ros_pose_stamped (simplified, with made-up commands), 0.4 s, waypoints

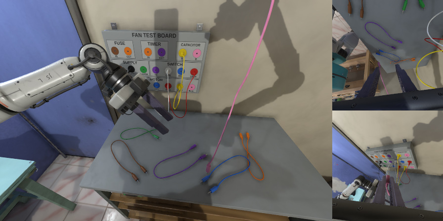R 435 -154 544, 62 52 -59, 14 -81 -56, 11. L 425 0 223, -19 -69 -70, 97 -26 0, 49. Base. Head 0 40. Camera 155 0 503, 77 0 -64, 0 -100 0
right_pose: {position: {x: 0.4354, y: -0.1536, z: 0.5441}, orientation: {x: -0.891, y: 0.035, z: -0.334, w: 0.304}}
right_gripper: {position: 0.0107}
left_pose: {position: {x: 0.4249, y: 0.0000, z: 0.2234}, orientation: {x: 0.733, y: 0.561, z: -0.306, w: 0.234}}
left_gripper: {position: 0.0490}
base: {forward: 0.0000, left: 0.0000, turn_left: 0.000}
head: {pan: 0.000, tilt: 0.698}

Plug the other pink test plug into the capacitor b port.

right_pose: {position: {x: 0.4361, y: -0.1534, z: 0.5917}, orientation: {x: -0.890, y: 0.036, z: -0.337, w: 0.304}}
right_gripper: {position: 0.0000}
left_pose: {position: {x: 0.4248, y: 0.0000, z: 0.2234}, orientation: {x: 0.733, y: 0.561, z: -0.306, w: 0.234}}
